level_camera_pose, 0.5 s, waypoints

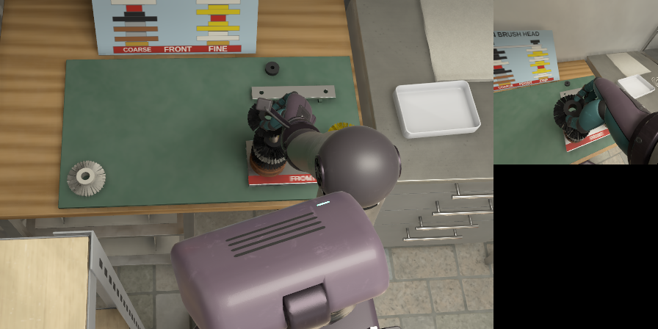R 143 1148 602, -43 86 26, 52 0 85, 22, tips 15 21 124, 14 72 125, 7 45 63, -10 43 56, -22 42 51. Base. Camera 1411, 7 92 39, 100 -8 0
R536787401457586526552500585022t500500500i500500500m500500500r500500500l500500500 B500500500

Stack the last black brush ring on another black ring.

R541790398458587527555500584008t500507499i502493499
